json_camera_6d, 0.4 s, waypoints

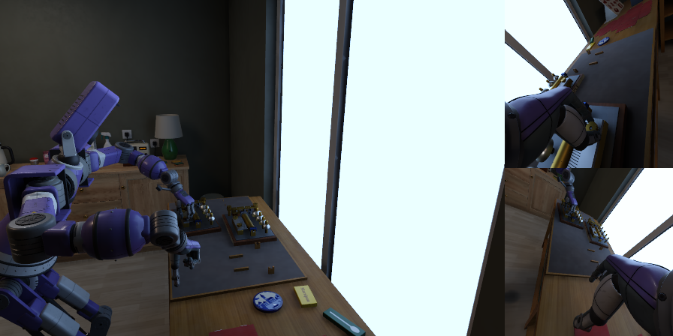R -199 308 923, 0 96 26, 31 -25 92, 47, tips 15 4 124, 15 89 126, 7 43 74, -10 40 66. L -338 249 1597, 0 97 26, -89 -12 45, 15, tips 21 -28 124, 19 -61 126, 3 -55 124, -10 -40 60. Base. Camera 748, 0 -96 -27
{"right": {"position": [-0.199, 0.308, 0.923], "rotation": [-0.952, -0.080, 0.296, 0.307, -0.251, 0.918], "gripper": 0.047, "thumb": [0.015, 0.004, 0.124], "index": [0.015, 0.089, 0.126], "middle": [0.007, 0.043, 0.074], "ring": [-0.010, 0.040, 0.066]}, "left": {"position": [-0.338, 0.249, 1.597], "rotation": [-0.465, 0.232, -0.855, -0.886, -0.123, 0.448], "gripper": 0.015, "thumb": [0.021, -0.028, 0.124], "index": [0.019, -0.061, 0.126], "middle": [0.003, -0.055, 0.124], "ring": [-0.010, -0.040, 0.060]}, "base": [0.000, 0.000, 0.000]}

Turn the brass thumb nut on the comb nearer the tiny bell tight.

{"right": {"position": [-0.199, 0.308, 0.923], "rotation": [-0.952, -0.080, 0.296, 0.306, -0.251, 0.918], "gripper": 0.047, "thumb": [0.015, 0.005, 0.124], "index": [0.015, 0.090, 0.126], "middle": [0.007, 0.043, 0.074], "ring": [-0.010, 0.040, 0.066]}, "left": {"position": [-0.338, 0.249, 1.598], "rotation": [-0.724, 0.179, -0.666, -0.690, -0.188, 0.699], "gripper": 0.000, "thumb": [0.013, -0.059, 0.112], "index": [0.019, -0.037, 0.116], "middle": [0.005, -0.045, 0.119], "ring": [-0.010, -0.041, 0.057]}, "base": [0.000, 0.000, 0.000]}
